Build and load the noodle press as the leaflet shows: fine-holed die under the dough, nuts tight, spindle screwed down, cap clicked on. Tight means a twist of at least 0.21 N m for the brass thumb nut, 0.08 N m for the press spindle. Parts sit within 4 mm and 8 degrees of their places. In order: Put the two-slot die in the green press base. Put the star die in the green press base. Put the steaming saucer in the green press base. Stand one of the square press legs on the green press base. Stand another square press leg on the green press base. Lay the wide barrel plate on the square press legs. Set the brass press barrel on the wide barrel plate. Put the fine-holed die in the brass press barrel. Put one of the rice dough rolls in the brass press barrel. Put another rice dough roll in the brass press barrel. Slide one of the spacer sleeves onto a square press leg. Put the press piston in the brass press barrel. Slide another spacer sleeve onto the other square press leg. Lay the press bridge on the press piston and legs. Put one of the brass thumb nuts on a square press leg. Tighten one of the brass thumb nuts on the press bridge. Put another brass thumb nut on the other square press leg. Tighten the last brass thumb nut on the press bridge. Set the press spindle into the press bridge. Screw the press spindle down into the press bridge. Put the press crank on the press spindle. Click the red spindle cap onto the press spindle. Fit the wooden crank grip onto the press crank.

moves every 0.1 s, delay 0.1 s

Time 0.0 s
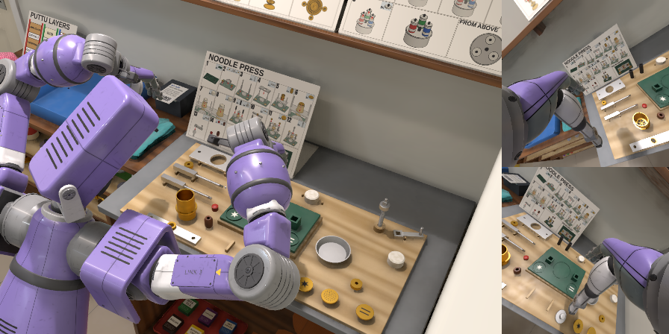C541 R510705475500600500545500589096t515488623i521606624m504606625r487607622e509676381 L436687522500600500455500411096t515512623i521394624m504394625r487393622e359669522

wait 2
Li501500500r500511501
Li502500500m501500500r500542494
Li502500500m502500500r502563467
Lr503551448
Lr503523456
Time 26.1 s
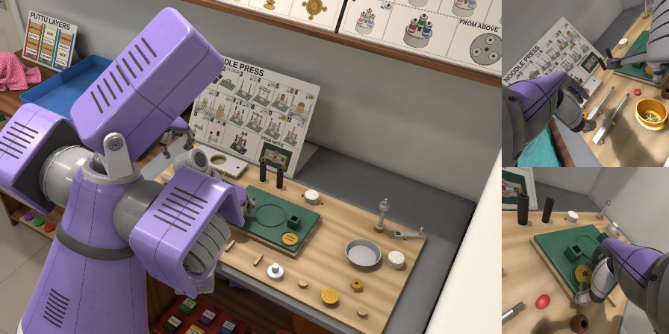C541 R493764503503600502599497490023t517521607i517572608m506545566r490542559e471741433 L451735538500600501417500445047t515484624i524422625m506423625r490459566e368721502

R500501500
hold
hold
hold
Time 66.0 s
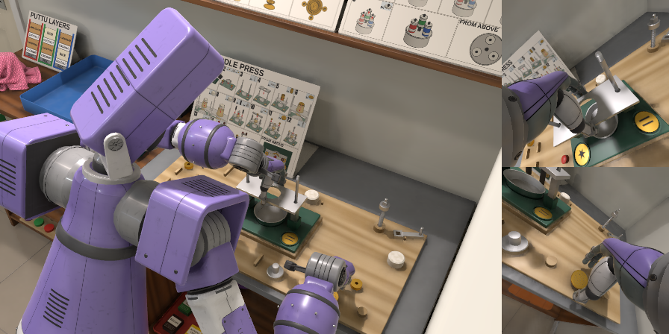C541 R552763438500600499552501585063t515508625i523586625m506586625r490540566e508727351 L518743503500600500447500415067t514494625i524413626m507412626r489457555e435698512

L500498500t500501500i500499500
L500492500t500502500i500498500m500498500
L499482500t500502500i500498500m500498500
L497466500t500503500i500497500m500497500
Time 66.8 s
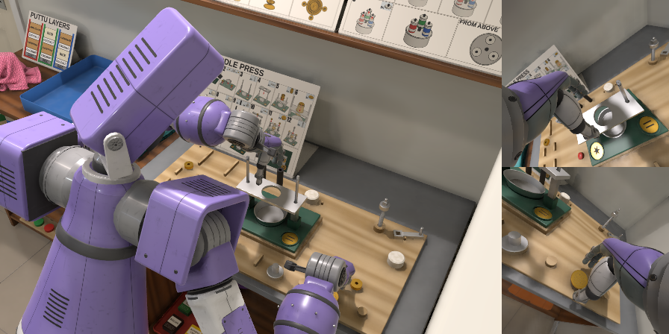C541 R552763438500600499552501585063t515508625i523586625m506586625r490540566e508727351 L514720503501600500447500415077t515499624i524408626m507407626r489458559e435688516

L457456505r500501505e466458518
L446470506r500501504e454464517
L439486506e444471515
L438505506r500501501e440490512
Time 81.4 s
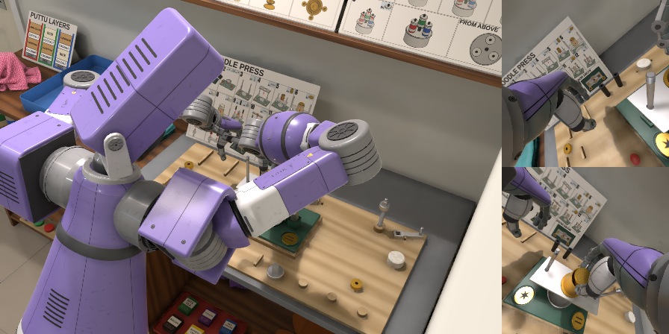C541 R517726503501600500553500585037t516520625i524572625m507572626r490543556e548647428 L489736538500600500437500423044t515483624i524424625m507423625r490460566e398680527

hold
Rt500505499i499498499m500497499
Rt500499500i500499500m500499500
Ri500501500m500501500
R500499500t500499500i500502500m500502500
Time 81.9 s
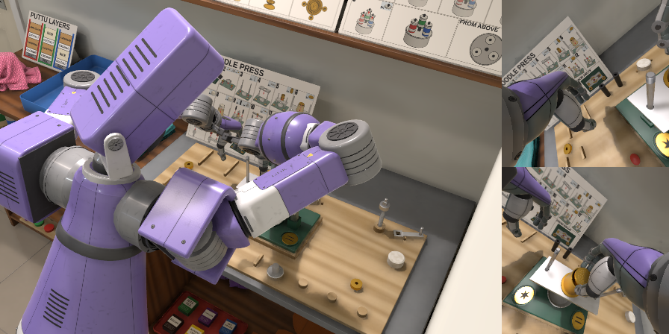C541 R517727503501600500553500585038t516519625i524572625m507572625r490543556e548647428 L489736538500600500437500423044t515483624i524424625m507423625r490460566e398680527

R500493500t500499500i500503500m500503500
R503487502t500498500i500503500m500503500
R516486507t500496500i500505500m500505500r500498504
R530489513r500497506
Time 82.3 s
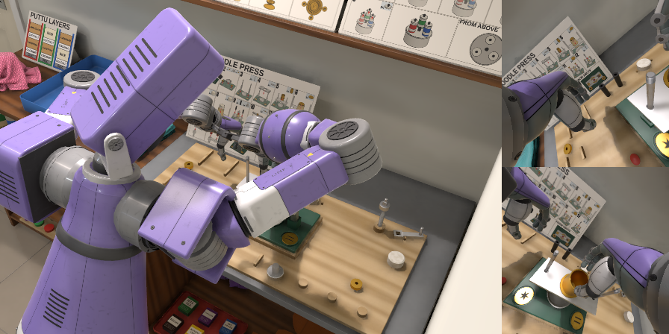C541 R518724504501600500553500585043t516517625i524575625m507575626r490543556e548646427 L489736538500600500437500423044t515483624i524424625m507423625r490460566e398680527

R540493517500500501500i500503500r500497507
R543497520m499501500r500499506
R535500516t499500500
R524500511
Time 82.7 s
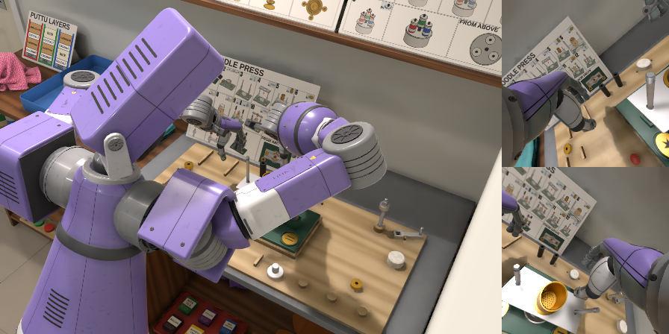C541 R533721510500600500553500585050t516514625i524579625m507579626r490540564e549646424 L489736538500600500437500423044t515483624i524424625m507423625r490460566e398680527

R512499505
R504500501500500500500r500500501 L500500500
hold
R500500500
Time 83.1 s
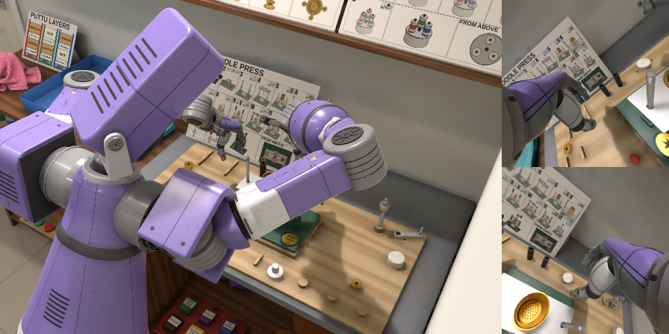C541 R539721513500600500553500585050t515514625i524579625m506579626r490540565e549647424 L489736538500600500437500423044t515483624i524424625m507423625r490460566e398680527

R500501500t500498500i500503501m500503500
R506505495t500492500i500509501m500508500e504506495
R515510488i500508500e508510487
R528518479500501500500
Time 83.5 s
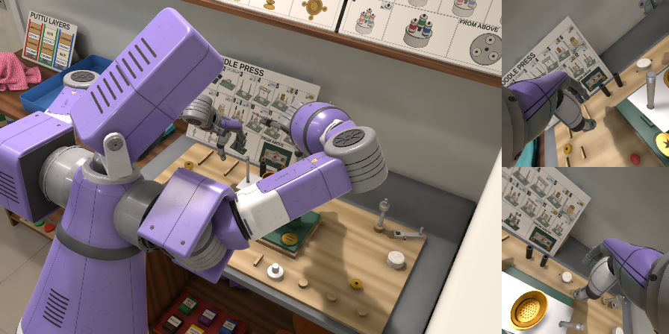C541 R541722511500600500553500585060t515510625i524585626m506585626r490540566e550647423 L489736538500600500437500423044t515483624i524424625m507423625r490460566e398680527

R537524473500502500500
R541527469500503500500
R542528468500503500500
R544530467500503500500
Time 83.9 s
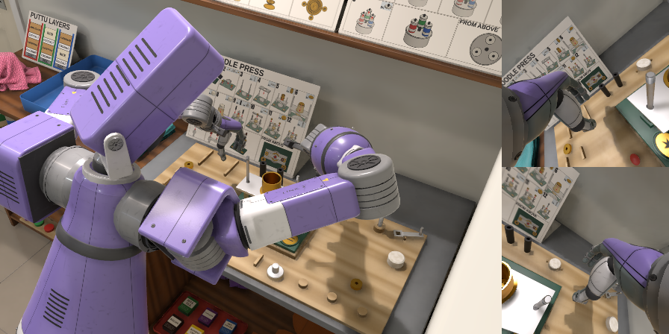C541 R556732500500600500555501583066t515506625i524588625m506587626r490540566e554653412 L489736538500600500437500423044t515483624i524424625m507423625r490460566e398679527

R544529467500503499500
R544529467500504499500
R544528468500504500500e503517476
R544528467500504500500
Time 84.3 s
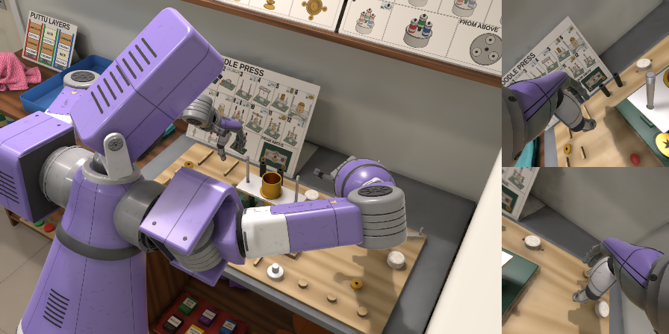C541 R574744486500600499559500581066t515506625i524588625m506587626r490540566e557660401 L489736538500600500437500423044t515483624i524424625m507423625r490460566e398679527

R543528467500503500500
R542528469500503499500e500505494
R539525472
R530519478
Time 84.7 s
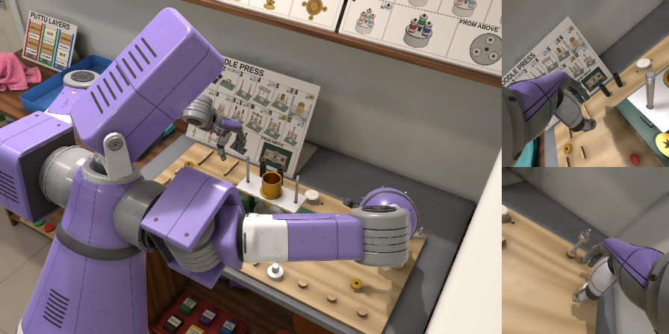C541 R592756472500600499563500578066t515506625i524588625m506587626r490540566e557665395 L489736538500600500437500423044t515483624i524424625m507423625r490460566e398679527

R521514484500501500500
R512506492
hold
R500500500
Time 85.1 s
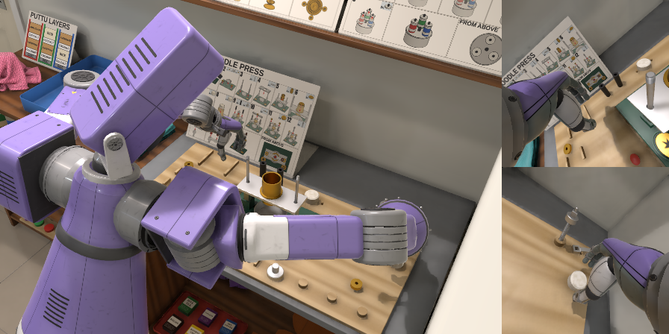C541 R600761467500600500563500577066t515506625i524588625m506587626r490540566e558666396 L489736538500600500437500423044t515483624i524424625m507423625r490460566e398679527

hold
hold
R500503500t500501500i500497500m500497500
R499506500t500504500i500495500m500495500
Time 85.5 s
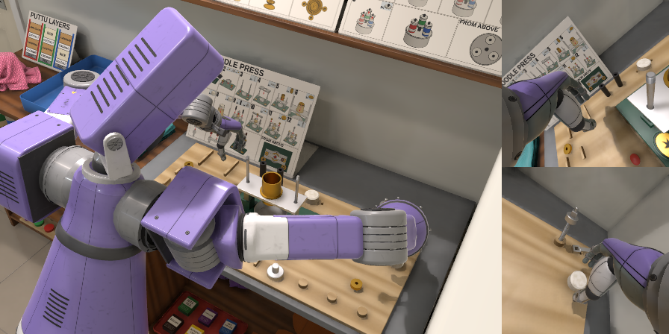C541 R599761467500600500563500577066t515506625i524588625m506587626r490540566e558667396 L489736538500600500437500423044t515483624i524424625m507423625r490460566e398679527

R499510500i500495500m500495500
R500512500501501500500i500495500m500495500
R500511500t500503500i500495500m500495500e500503506
R500508500t500503500i500495500m500495500
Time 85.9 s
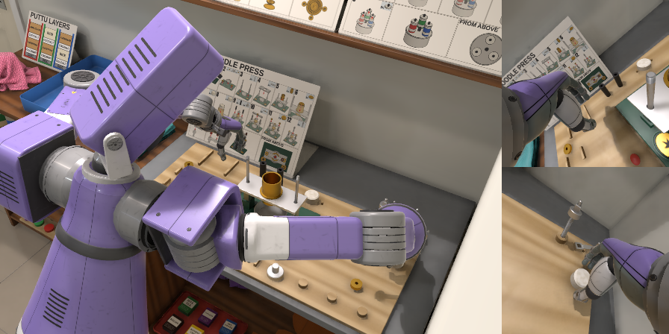C541 R599765467500600500564500577056t515510625i524581625m506581626r490540566e558669397 L489736538500600500437500423044t515483624i524424625m507423625r490460566e398679527

R500504501t500503500i500495500m500494500
Rt500504500i500495500m500494500
Rt500504500i500495500m500494500
Rt500504500i500495500m500494500
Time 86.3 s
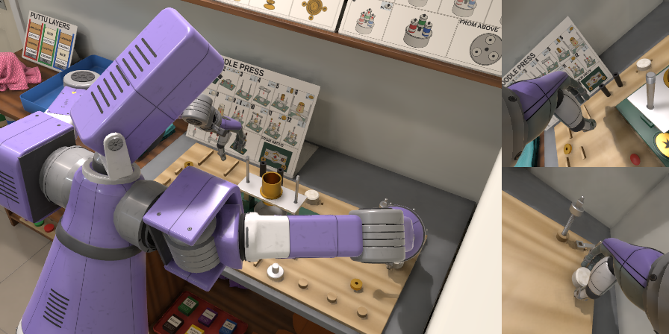C541 R599767467500600500564500577045t515514625i524575625m506574626r490540566e558669399 L489736538500600500437500423044t515483624i524424625m507423625r490460566e398679527

Rt500505500i500495500m500494500
Rt500505500i500495500m500494500
Rt500500499i500495500m500500499
R500498500i500494500
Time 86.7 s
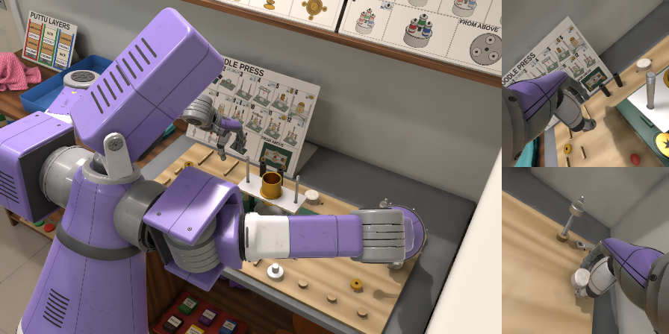C541 R599767467500600500564500577038t515516625i524569626m506569626r490540566e558669398 L489736538500600500437500423044t515483624i524424625m507423625r490460566e398679527

R500491500t500506499i500499499m500496498
R499481500t501512499i499498499m500494499r500501498
R496465502t501511499i499499499r500500497
R491451504t501510499i499497499r500500497
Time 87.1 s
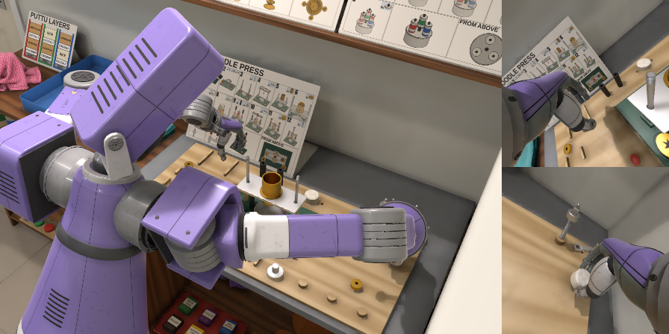C541 R599761467500600500564500577036t515518624i524568625m506569625r490541565e558667397 L489736538500600500437500423044t515483624i524424625m507423625r490460566e398680527

R484443507499499500500t500510499i499496499m500494498r500500497
R476441510499498500500t500511499i500495499m500493498r500500497e495482477
R469445513500497501500t500511498r500500497
R463449516500496501500t500512498i500495499m500493498r500500497
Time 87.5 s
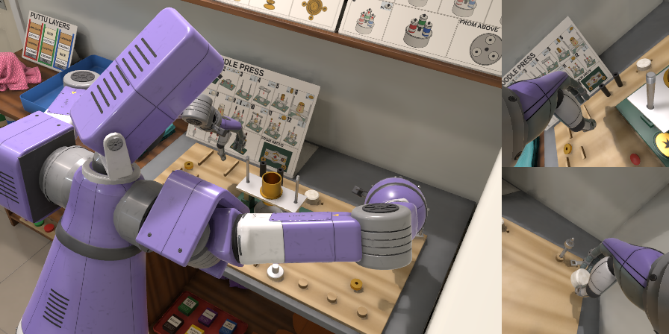C541 R592738470501600500563499578033t515519625i524567625m506568625r490540561e556658388 L489736538500600500437500423044t515483624i524424625m507423625r490460566e398679527

R457454519499495500500r500501497
R454458521499495500500r500501497
R450462522500494500500
R447467523500494501500
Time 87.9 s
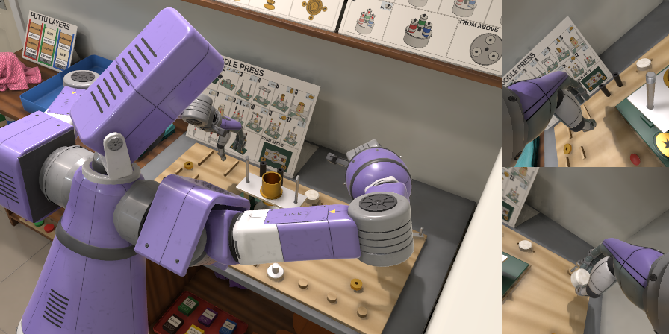C541 R574720478501600500558499582032t515520624i524567625m506567625r490541557e554651386 L489736538500600500437500423044t515483624i524424625m507423625r490460566e398679527

R444473524500494501500i499496499r500501499
R444478525499494500500
R442483526500493500500
R441489526500494501500
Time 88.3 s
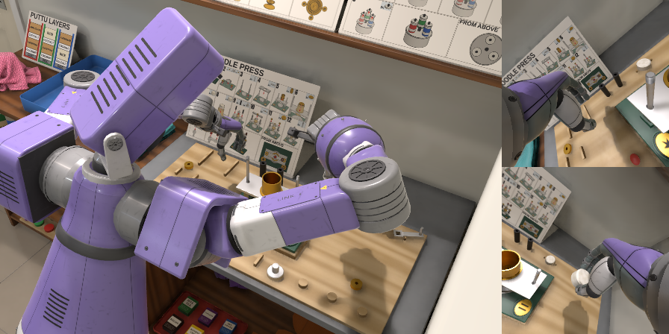C541 R551709488501600500550500586031t515520624i524567625m506567625r490542556e551640394 L489736538500600500437500423044t515483624i524424625m507423625r490460566e398679527

R440498525500494501500e488483541
R442507525500495501500e491495544
R448521523500495501500e498514545
R457531519500496500500e504528541
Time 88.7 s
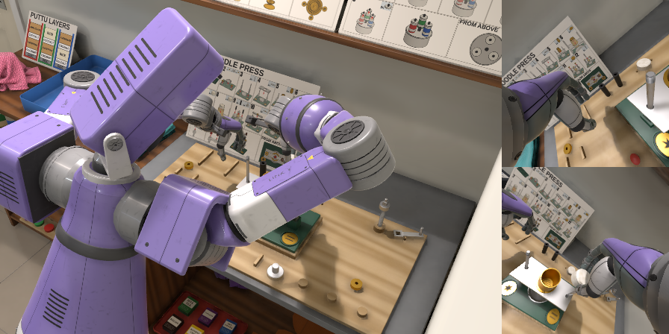C541 R527709499500600500543500590031t515520624i523566625m506567625r490542556e547633410 L489736538500600500437500423044t515483624i524424625m507423625r490460566e398680527

R475533511e505527528
R489528505501499501500e503520516
R497516501
hold
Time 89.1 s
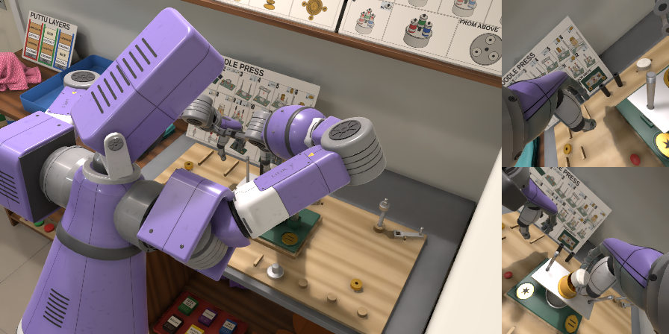C541 R517722503500600500541500591031t515521624i523566625m506567625r490542556e548643424 L489736538500600500437500423044t515483624i524424625m507423625r490460566e398680527

hold
Rt501510498m500493497r500501500
R500501500
hold
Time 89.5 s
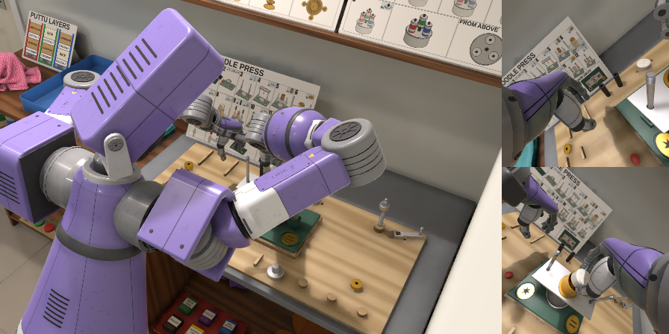C541 R517722503500600500541500591031t515521624i523566625m506566625r490543556e548644424 L489736538500600500437500423044t515483624i524424625m507423625r490460566e398680527

R500501500500499499500
R501501501499499497500e500502503
R501502502499500496500e501507505
R501504502499500498500e502510504
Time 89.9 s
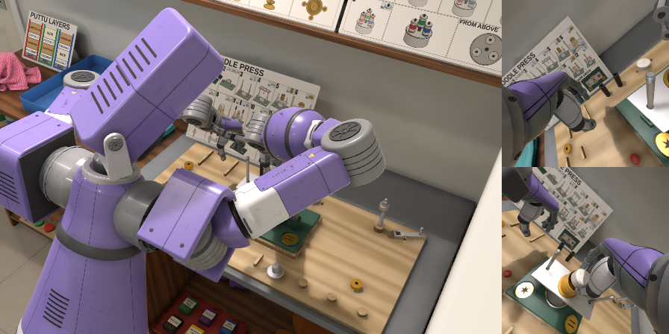C541 R518722504503600499540500592031t515520624i523566625m506566625r490543556e548644424 L489736538500600500437500423044t515483624i524424625m507423625r490460566e398680527

R500506500
R501505500
R500506500
R500506500
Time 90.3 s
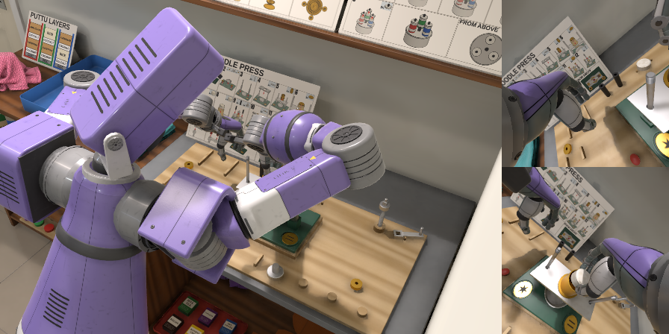C541 R518725504504600499540500592031t515521624i523566625m506566625r490543556e549647425 L489736538500600500437500423044t515483624i524424625m507423625r490460566e398679527

R500504500
R500503500
hold
hold
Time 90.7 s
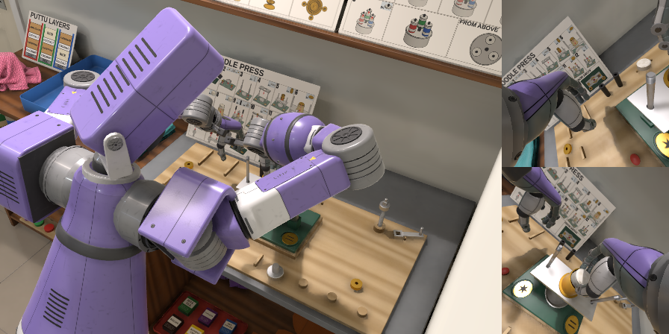C541 R518726504503600499540500592031t515521624i523566625m506566625r490543556e549648426 L489736538500600500437500423044t515483624i524424625m507423625r490460566e398679527

hold
Rt500505499i500498500m500497499
R500500500500501500500t500499500i500499500m500499500
Ri500501500m500501500
R500500500500500500500t500499500i500502500m500502500
R500497500500499500500t500499500i500503500m500503500
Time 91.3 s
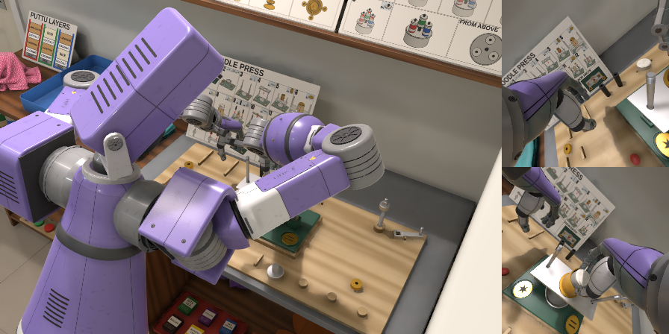C541 R518726504503600499541500591033t515518624i524566625m506567625r490543556e549648426 L489736538500600500437500423044t515483624i524424625m507423625r490460566e398679527

R500492500t500498500i500503500m500503500
R500483500t500492500i500511500m500511500r500498504
R500476500t500488500i500516500m500516500r500499505
R500474500t500489500i500515500m500515500r500499505
